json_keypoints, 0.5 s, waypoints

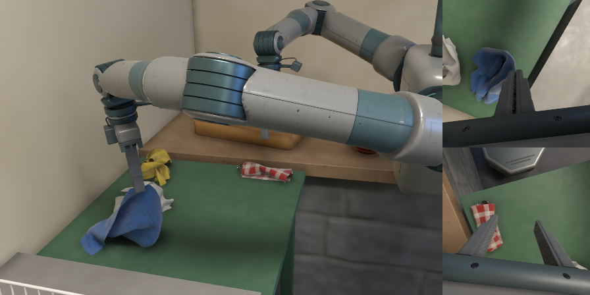R 465 -183 200, -7 11 -99, 40 91 7, 70. L 704 232 207, -7 -5 -100, -57 82 0, 2. Base. Camera 241 1066 694, 27 -88 -39, -96 -28 -4
{"right": {"points": [473.6, -195.5, 318.6, 447.4, -223.7, 196.5, 483.3, -141.9, 202.7]}, "left": {"points": [712.9, 238.1, 326.7, 698.0, 241.2, 207.1, 710.8, 223.0, 207.1]}, "base": [0.0, 0.0, 0.000]}

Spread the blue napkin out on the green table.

{"right": {"points": [489.2, -204.0, 316.6, 430.2, -212.4, 203.2, 487.1, -143.2, 203.9]}, "left": {"points": [695.4, 221.5, 440.4, 672.9, 215.3, 322.3, 687.1, 201.2, 322.0]}, "base": [0.1, -0.2, 0.000]}
